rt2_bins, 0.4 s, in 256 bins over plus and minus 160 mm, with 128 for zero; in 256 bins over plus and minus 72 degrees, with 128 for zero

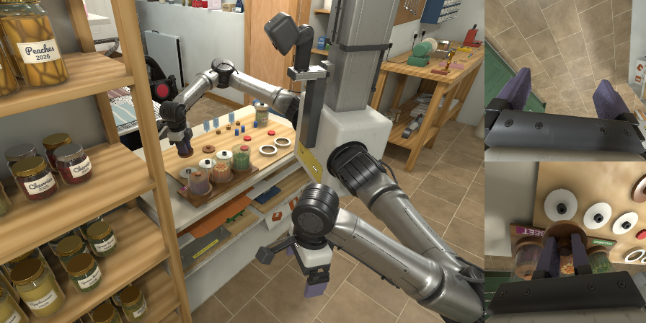R 526 -231 154, -14 -10 -98, -47 -87 16, 21. L 299 449 223, 0 0 -100, 0 -100 0, 94. Base. Camera 512 794 756, -18 -81 -56, -98 21 0

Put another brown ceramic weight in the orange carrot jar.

0 71 159 151 133 119 129 232 128 128 128 128 128 128 0 128 128 128
